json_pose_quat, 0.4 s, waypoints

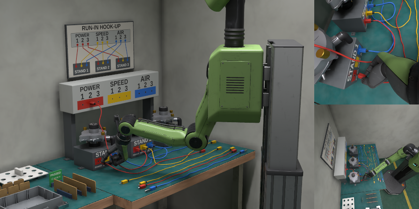R 577 -340 44, 78 9 -62, -45 -61 -66, 0, tips 18 36 124, 16 58 125, 7 45 63, -10 43 56. Base. Camera 72 1637 733, 14 -97 -21, -99 -14 -1
{"arm": {"position": [0.577, -0.340, 0.044], "rotation": [0.229, -0.815, 0.379, -0.374], "gripper": 0.000, "thumb": [0.018, 0.036, 0.124], "index": [0.016, 0.058, 0.125], "middle": [0.007, 0.045, 0.063], "ring": [-0.010, 0.043, 0.056]}, "base": [0.000, 0.000, 0.000]}

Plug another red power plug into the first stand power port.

{"arm": {"position": [0.576, -0.341, 0.044], "rotation": [0.231, -0.829, 0.339, -0.380], "thumb": [0.018, 0.046, 0.121], "index": [0.018, 0.048, 0.121], "middle": [0.007, 0.044, 0.063], "ring": [-0.010, 0.042, 0.056]}}
